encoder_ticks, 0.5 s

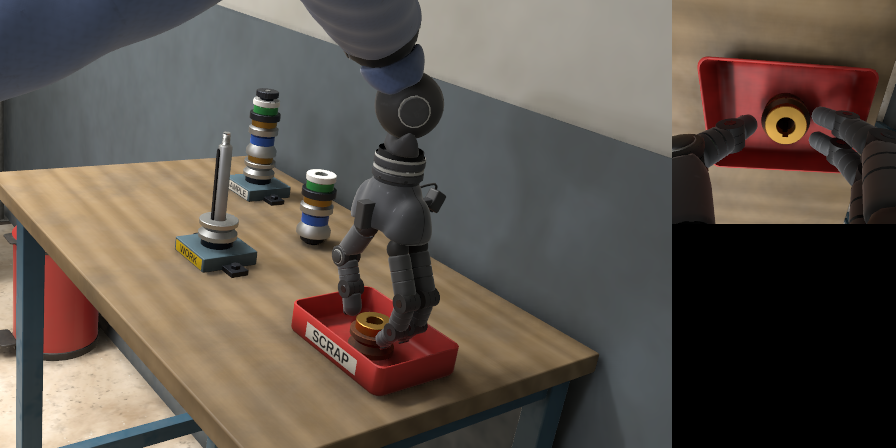R joints 126 23 -128 94 -66 31 -123, 828 -144 51, 0 0 -100, 15 -99 0, 59, tips 0 -41 176, 15 40 178, -15 40 178. Torso joints 447. Camera 303 -885 497, 49 80 -35, 87 -47 14
3484,2311,596,3115,1293,2400,653,59,0,-41,176,15,40,178,-15,40,178,447

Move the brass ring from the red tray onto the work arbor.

3482,2311,596,3116,1294,2397,654,38,0,-28,176,15,29,178,-15,28,178,447
